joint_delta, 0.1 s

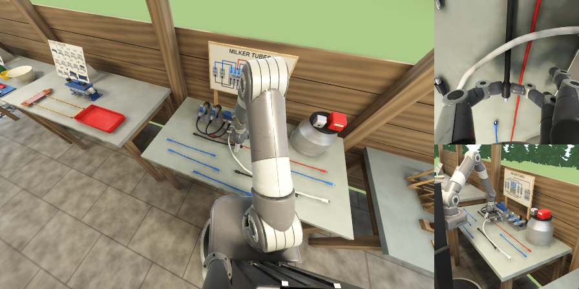R joints -12 43 -7 111 -12 33 22, 552 25 41, -2 -11 -99, 94 -34 2, 10, tips 0 -18 157, 30 94 176, 0 15 158, -30 95 177. Torso joints 826. Base. Head 2 56. Camera 11 159 863, 56 2 -83, 3 -100 0

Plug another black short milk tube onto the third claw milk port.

R525482508518501497476490t500517491i500500500m500474483r500500500 B500500500 E500500
